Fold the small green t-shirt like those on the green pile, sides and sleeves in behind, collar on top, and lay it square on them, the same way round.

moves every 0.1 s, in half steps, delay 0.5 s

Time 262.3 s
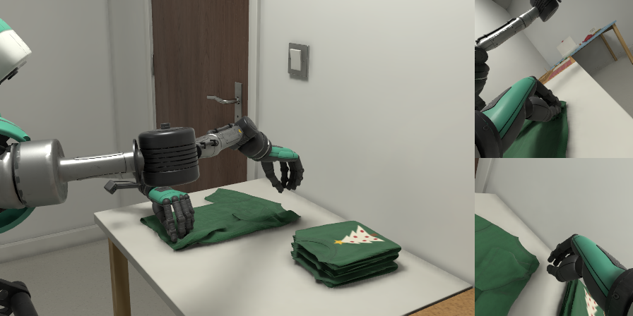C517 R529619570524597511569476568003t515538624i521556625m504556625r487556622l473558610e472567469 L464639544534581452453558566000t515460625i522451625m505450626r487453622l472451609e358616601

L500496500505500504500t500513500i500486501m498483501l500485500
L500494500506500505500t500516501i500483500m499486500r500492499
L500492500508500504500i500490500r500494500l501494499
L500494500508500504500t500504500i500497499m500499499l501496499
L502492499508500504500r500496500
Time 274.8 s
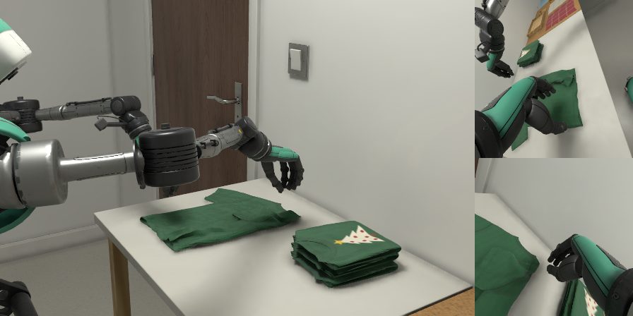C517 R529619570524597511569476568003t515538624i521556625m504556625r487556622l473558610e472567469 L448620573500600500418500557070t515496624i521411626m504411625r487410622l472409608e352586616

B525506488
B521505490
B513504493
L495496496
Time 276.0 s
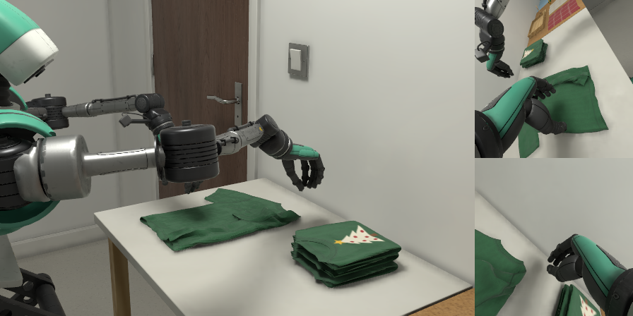C517 R542618572524597510572475564003t515538624i521556625m504556625r487556622l473558610e480567474 L461620579500600500421500561070t515496624i521411626m504411625r487410622l472409608e368586627

R437500474498478504500t500489500i500511500m500511500r500511500l500509500 L514500547503510498500t500490500i500509500m500510500r500510500l500512501
R425498468498474504500t500488500i500511500m500512500r500511500 L516500553505512496500t500488500i500511500m500512500r500512500l500513500
R423498472496472505500t500492500i500508500r500508500l500507500e502488442 L516500553505512496500t500489500i500511500m500512500r500512500l500511500
R424498474497472507500l500505500e500488448 L516500550505512496500t500490500i500512500m500512500r500512500l500505500
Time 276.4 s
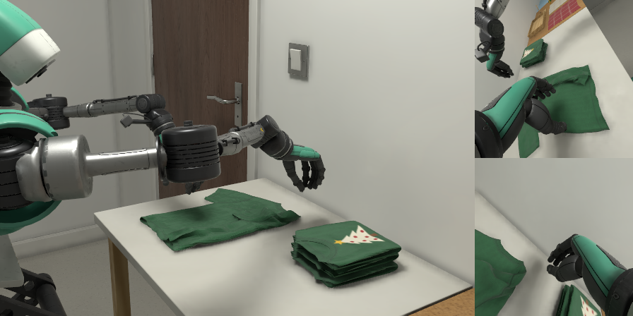C517 R541619572524597510572476565004t515538624i521556625m504556625r487556622l473558610e480567474 L462620580500600500421500561070t515496624i521411626m504411625r487411622l472409609e368586627

R425500475496474505500e498492452 L516500550504512495500t500491500i500506500m500505500r500505500l500505500
R426500477496474505500e497496458 L517500547504510495500t500497500i500506500m500505500r500505500
R428500478496474505500e496494464 L516502545505510496500t500496500l500503500
R430500482496474505500 L516500543505510496500t500497499i500504499
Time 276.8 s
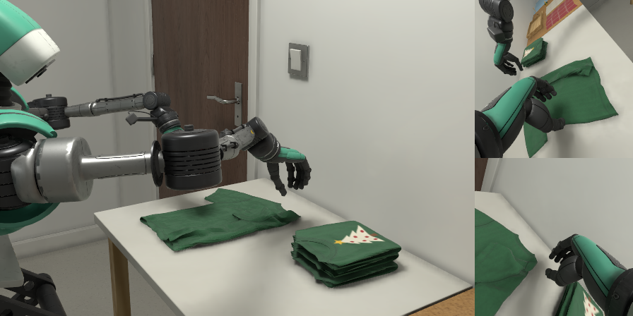C517 R527618567520597512560478577026t515526624i521567625m504568625r487567622l473567610e482565461 L465620590502600503426499567047t515484625i521422626m504423625r487423622l472424609e369586627

R434500484496474505500 L517500540503510498500t501488497i500507498m501504499
R436498487496476505500 L516502535503508498500t500499500i500499500m501500500
R439498490495476504500 L516502533502508496500i500498501m500499500
R440500492495476504500 L517502527504508495500
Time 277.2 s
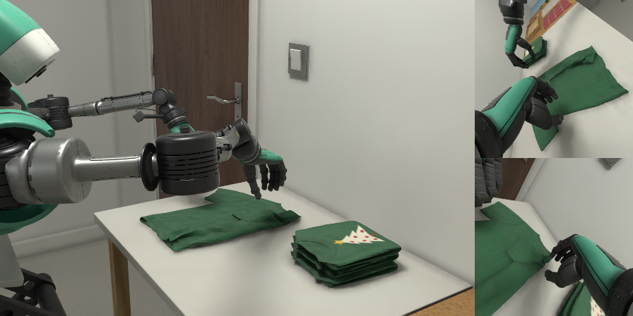C517 R510619562514598513543482588028t515525624i521568625m504568625r487569622l473571610e481564451 L469621602506600506433500574030t515477625i521431626m504431625r487431622l472429609e371586626

R445500493495478504500 L518502524503506498500i500499500
R448500496497478502500 L518502522503506498500
R450500499497478502500e500496500 L518502519503506498500
R451500501497478502500e500492507 L518504519502506496500
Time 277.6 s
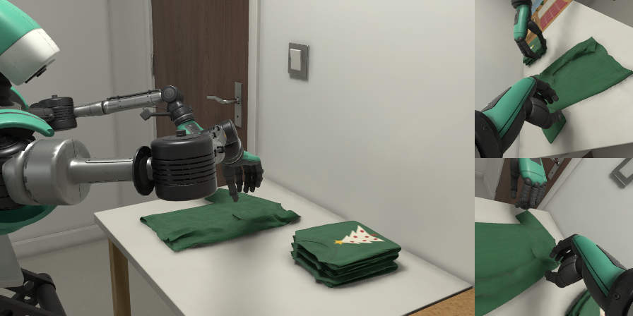C517 R498619559509599512529486595028t515525624i521568625m504568625r487569622l473571610e480564446 L472621608508599507437500578025t515473624i521433625m504432625r487431622l472429609e374586625

R452500502497478502500 L517504520
R454502504497480502500 L516504518502504499500
R455504506495480504500 L516506515503506498500
R454504508496480501500 L516506515502506496500
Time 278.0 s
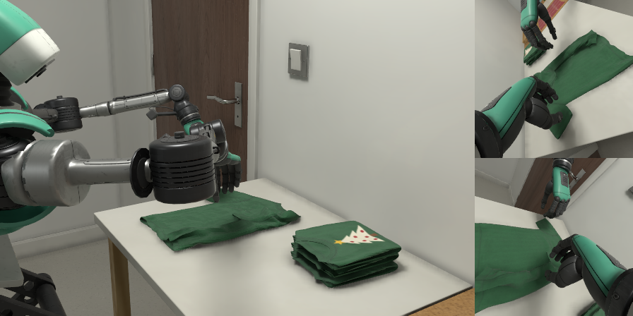C517 R485619558505599511511489599028t515525624i521568625m504568625r487569622l473571610e480564445 L477622614511599508441499581028t515475624i521432625m504431625r487431622l472429609e379587624

R453506510496480501500 L516506515502504496500
R454508511496480501500 L516506515502504499500
R455508513497480502500 L515508514502504499500
R456508514498482501500 L514508512502504499500
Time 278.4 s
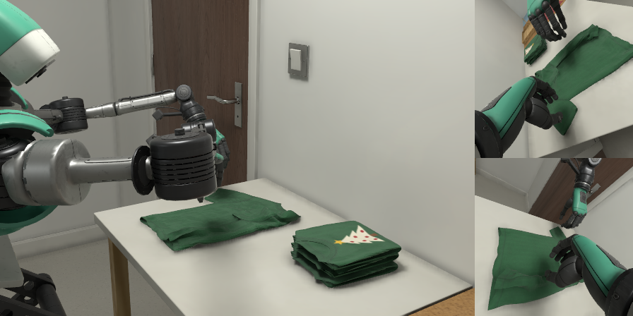C517 R476619559503600509497491600028t515525624i521568625m504568625r487569622l473571610e480563447 L480623617512599509444499583028t515475624i521432625m504431625r487431622l472429609e383587622

R456510514497482500500 L514510512502504499500
R456510517497482500500e501498536 L514508509
R458510521496482501500 L514510509500502497500
R460512524496482501500 L511510509502502496500
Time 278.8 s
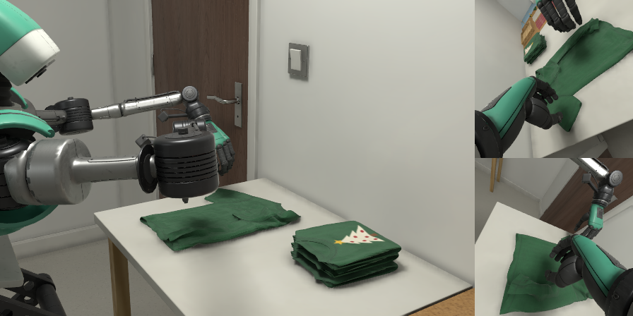C517 R466621562501600506482494598028t515525624i521568625m504568625r487569622l473571610e481564452 L484624621514599509447500585028t515475624i521432625m504431625r487431622l472429609e387587620

R460514524497482500500 L510510507
R462512525497484500500
R463512527497484500500
R466514532498484501500
